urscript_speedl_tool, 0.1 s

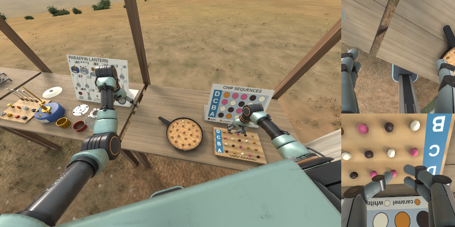R 438 708 384, 0 100 0, -98 0 18, 18, tips 0 -18 145, 12 17 146, -12 17 146. L -283 526 448, 0 100 0, 97 0 24, 126, tips 0 75 145, 12 -74 147, -12 -74 147. Base. Camera 793, 0 79 61, 100 0 0

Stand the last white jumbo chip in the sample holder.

speedl(in_tool([-0.038, 0.228, -0.003, 0.00, 0.00, 0.00]), a=5) # right
rq_move(219) # right
set_thumb([0.000, 0.000, 0.000]) # right
set_index([0.000, 0.000, 0.000]) # right
set_middle([0.000, 0.000, 0.000]) # right
speedl(in_tool([0.002, -0.003, 0.002, 0.00, 0.00, 0.00]), a=5) # left
rq_move(0) # left
set_thumb([0.000, 0.000, 0.000]) # left
set_index([0.000, 0.000, 0.000]) # left
set_middle([0.000, 0.000, 0.000]) # left
set_base([0.000, 0.000, 0.00])
